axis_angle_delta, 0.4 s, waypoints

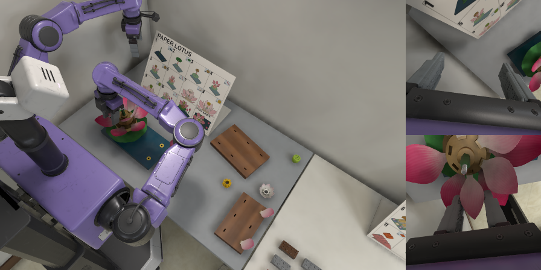R 319 136 190, -16 2 -99, -3 -100 -1, 37. L 620 276 258, 0 0 -100, -80 -59 0, 94. Base. Camera -4 -458 1085, 46 26 -85, 59 -80 7

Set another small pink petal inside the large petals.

right position: 0.0 0.0 -0.5; gripper: 3.7
left position: 0.0 0.0 0.0
base: 0.0 0.0 0.0
